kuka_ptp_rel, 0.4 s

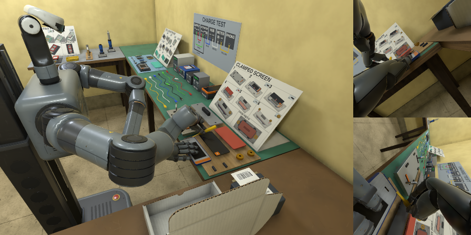R joints 79 79 -93 123 43 -21 -2, 604 -120 845, 65 -9 -76, 13 99 0, 3, tips 17 35 123, 24 56 125, 6 53 124, -14 43 57. L joints 82 4 -99 99 23 -99 122, 447 -206 764, 36 0 -93, -93 -1 -36, 28, tips 57 -103 74, 33 -142 97, 6 -152 101, -22 -144 97. Torso joints 502. Base. Camera 228 -766 1398, 30 78 -55, 93 -36 0

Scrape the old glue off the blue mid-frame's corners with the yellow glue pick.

R: PTP_REL {A1 0.97, A2 -0.19, A3 -0.97, A4 -1.52, A5 2.24, A6 1.24, A7 -2.01}
R: GRIP(0.0)
L: PTP_REL {A1 0.01, A2 -0.05, A3 0.01, A4 -0.08, A5 0.03, A6 0.01, A7 -0.04}
L: GRIP(13.3)
L: SET_index({index_x -0.1, index_y -1.0, index_z -0.2})
L: SET_ring({ring_x 0.0, ring_y 1.3, ring_z 1.5})
